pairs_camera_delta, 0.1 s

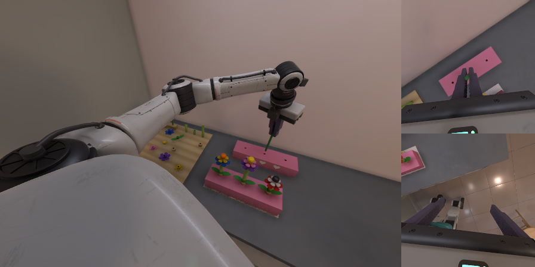R 384 221 65, 0 77 64, 63 50 -60, 128. L 303 -5 583, 26 58 77, 63 50 -59, 7. Base. Head 51 40. Camera 551, 0 -77 -64

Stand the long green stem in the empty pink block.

L: position x=+1 y=+4 z=+7 grip=-7 | base forward=+0 left=+0 turn_left=+0.0
